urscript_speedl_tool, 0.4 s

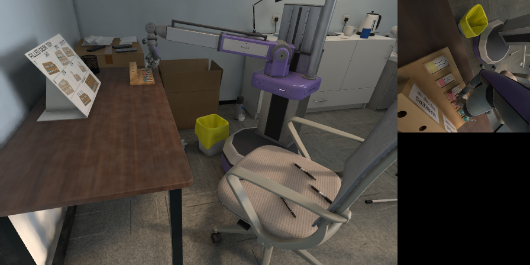R -303 426 1439, -46 57 -68, 70 71 13, 0, tips 22 45 120, 21 57 121, 6 36 87, -9 31 78, -19 33 70. Base. Camera 1229, 1 52 85, 100 -3 0

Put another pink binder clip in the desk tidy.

speedl(in_tool([0.010, 0.001, 0.004, 0.00, -0.06, 0.07]), a=5)
rq_move(255)
set_thumb([0.000, 0.000, 0.000])
set_index([0.000, 0.000, 0.000])
set_middle([0.000, 0.000, 0.000])
set_ring([0.000, 0.000, 0.000])
set_little([0.000, 0.000, 0.000])
set_base([0.000, 0.000, 0.000])
